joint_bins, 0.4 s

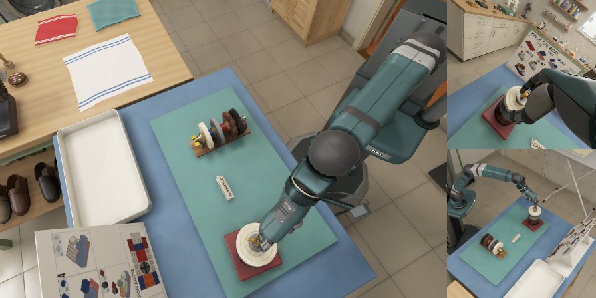R joints 2 23 66 52 16, 705 0 1086, 5 17 -98, 97 -26 0, 30, tips 16 16 124, 15 79 125, 6 43 74. Torso joints 468. Base. Camera 820 -22 1647, -31 -34 -89, -67 74 -4

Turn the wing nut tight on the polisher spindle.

134 117 145 122 128 78 128 128 128 128 128 128 128 128 128 128 128 128 128
